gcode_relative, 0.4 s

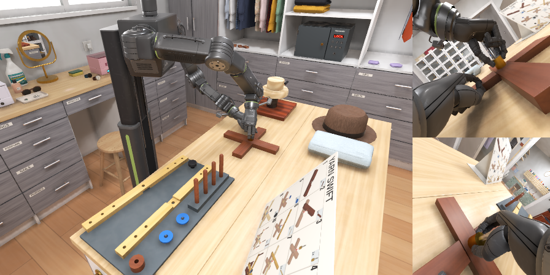R 519 -132 46, 0 0 -100, -5 -100 0, 21, tips 12 23 104, 20 56 105, 5 56 105, -8 36 47, -18 35 43. L 505 -37 -2, 38 -32 -87, -80 36 -49, 0, tips 28 -66 79, 24 -92 102, 4 -33 54, -8 -32 49, -18 -32 46. Base. Camera 499 -1090 629, -16 83 -54, 98 18 -1

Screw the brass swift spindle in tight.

T1 G91 G1 X-0.4 Y0.3 Z-1.1 A-0.1 B0.0 C37.7 S25.0
T1 M100 (thumb) -2.7 -16.8 4.3
T1 M100 (index) 1.2 9.4 1.8
T1 M100 (middle) 0.0 8.0 2.0
